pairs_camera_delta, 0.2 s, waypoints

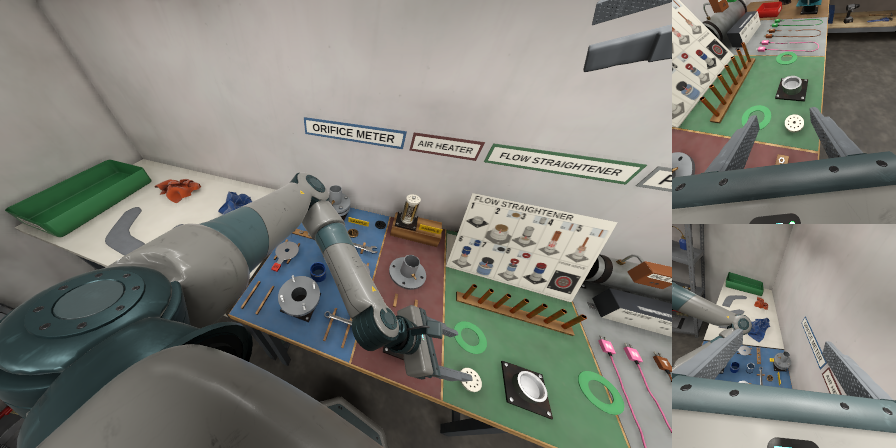R 322 -231 267, -73 -16 67, 53 -74 40, 128. L 286 307 529, 82 43 38, -4 71 -70, 82. Base. Camera 768, 0 -70 -71

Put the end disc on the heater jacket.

R: position x=+1 y=+0 z=+1 rotation rx=+0.0 ry=+0.0 rz=+0.0 | L: position x=+19 y=+51 z=+30 rotation rx=+0.0 ry=-2.5 rz=-1.7 | base forward=+0 left=+0 turn_left=+0.0
